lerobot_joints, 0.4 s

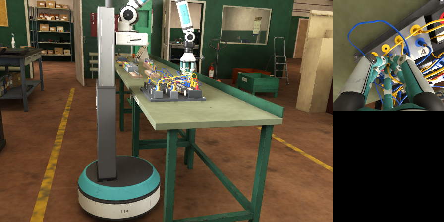R joints 16 37 126 0 17 161, 447 -109 991, 0 0 -100, -100 -6 0, 7, tips 0 -14 145, 11 -8 146, 5 8 148, -8 7 148, -11 -8 147. Torso joints 893. Base. Camera -199 -1938 1259, 26 93 -26, 97 -26 4
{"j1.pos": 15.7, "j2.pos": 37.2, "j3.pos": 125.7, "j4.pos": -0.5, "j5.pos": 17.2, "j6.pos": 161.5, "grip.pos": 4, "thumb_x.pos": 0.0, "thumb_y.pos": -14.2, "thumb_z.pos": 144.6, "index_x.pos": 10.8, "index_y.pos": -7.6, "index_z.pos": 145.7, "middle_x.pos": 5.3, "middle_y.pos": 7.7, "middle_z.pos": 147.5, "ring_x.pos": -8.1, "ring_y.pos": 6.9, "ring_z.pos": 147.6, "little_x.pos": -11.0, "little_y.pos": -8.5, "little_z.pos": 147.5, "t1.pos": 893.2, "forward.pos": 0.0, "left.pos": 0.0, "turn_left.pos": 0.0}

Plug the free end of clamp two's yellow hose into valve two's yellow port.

{"j1.pos": 15.8, "j2.pos": 37.6, "j3.pos": 125.6, "j4.pos": -0.4, "j5.pos": 16.8, "j6.pos": 161.3, "grip.pos": 0, "thumb_x.pos": 0.0, "thumb_y.pos": -1.3, "thumb_z.pos": 143.0, "index_x.pos": 5.6, "index_y.pos": -4.7, "index_z.pos": 142.6, "middle_x.pos": -2.6, "middle_y.pos": -5.5, "middle_z.pos": 138.3, "ring_x.pos": -2.0, "ring_y.pos": -1.4, "ring_z.pos": 142.4, "little_x.pos": -2.9, "little_y.pos": -2.1, "little_z.pos": 142.6, "t1.pos": 893.2, "forward.pos": 0.1, "left.pos": 0.0, "turn_left.pos": 0.0}
